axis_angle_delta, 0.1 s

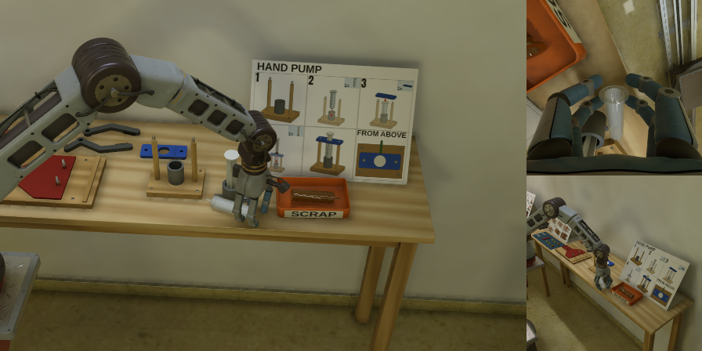R 579 -591 27, 0 -1 -100, -91 41 0, 31, tips 18 -24 146, 18 24 147, -18 24 147, -18 -24 146. Base. Camera -587 -608 1228, 73 0 -68, 3 -100 4

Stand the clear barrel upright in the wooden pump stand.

position: 0.0 0.0 0.0; gripper: 2.8; thumb: 0.0 0.1 -0.1; index: 0.0 -0.2 0.0; middle: 0.0 -0.2 0.0; ring: 0.0 0.2 0.0
